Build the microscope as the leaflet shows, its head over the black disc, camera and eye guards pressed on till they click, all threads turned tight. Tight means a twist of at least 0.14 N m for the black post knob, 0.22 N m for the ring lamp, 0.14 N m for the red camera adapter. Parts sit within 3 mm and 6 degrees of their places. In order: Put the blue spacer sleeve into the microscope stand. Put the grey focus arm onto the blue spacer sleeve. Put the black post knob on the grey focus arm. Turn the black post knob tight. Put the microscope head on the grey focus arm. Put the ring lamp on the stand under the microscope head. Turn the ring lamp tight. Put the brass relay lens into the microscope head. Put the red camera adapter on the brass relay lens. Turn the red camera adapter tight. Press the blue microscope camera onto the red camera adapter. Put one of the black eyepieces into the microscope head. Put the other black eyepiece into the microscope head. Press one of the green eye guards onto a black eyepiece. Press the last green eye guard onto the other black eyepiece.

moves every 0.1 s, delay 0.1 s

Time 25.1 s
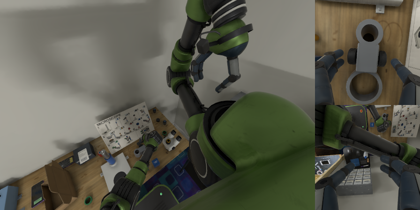C548 R539547319500600500441500581055t500463645i512535647m488535647e524570364 L470723336472594480444500583104t500561645i512441646m488440647e467639256

hold
hold
hold
Lt500496500i500505500m500504500
Lt500495500i500506500
Lt500495500i500506500m500505500
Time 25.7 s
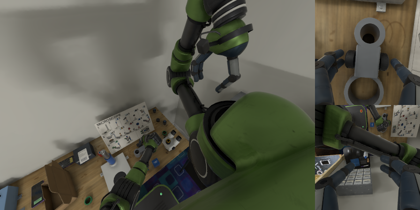C548 R539547319500600500441500581055t500463645i512535647m488535647e524570364 L469724336472594481444500583098t500558645i512444646m488443647e467639257

Lt500495500i500506500m500505500
Lt500495500i500506500m500505500
Lt500495500i500506500m500505500
Lt500495500i500506500m500505500
Lt500495500i500501501m500505500
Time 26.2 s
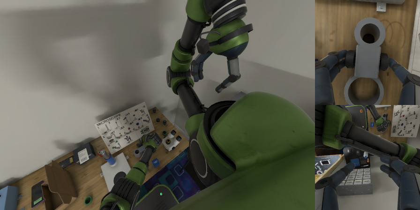C548 R539547319500600500441500581055t500463645i512535647m488535647e524570364 L469724336472594481444500583083t500551645i512451646m488450647e467639257

Lt500495500m500505500
Lt500494500i500506500
Lt500480498i500518499m500515499
Lt500467495i500528497m500526498
L500497499t500463492i500531495m500530496
L500489499t500463492i500533495m500531496
L500479499501499500500
L498472498503493498500
